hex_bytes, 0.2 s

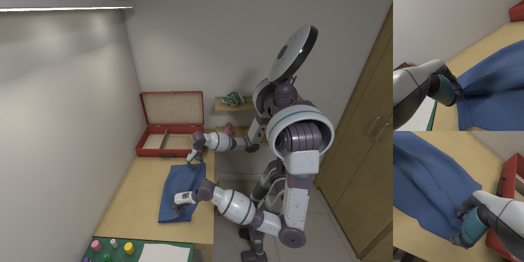R -42 1010 1010, 40 91 -3, -91 41 9, 52, tips 21 21 153, 30 94 155, 6 94 154. L -151 987 646, -22 98 1, 98 22 -1, 0, tips 21 -45 154, 29 -65 155, 5 -60 155. Base. Camera 1056, -3 56 83, 100 6 0

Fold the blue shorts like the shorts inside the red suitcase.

80276B8448008008008E98008008008008008008008008007FB81D81A9417FB802FFF800800800800800800800800800800800800
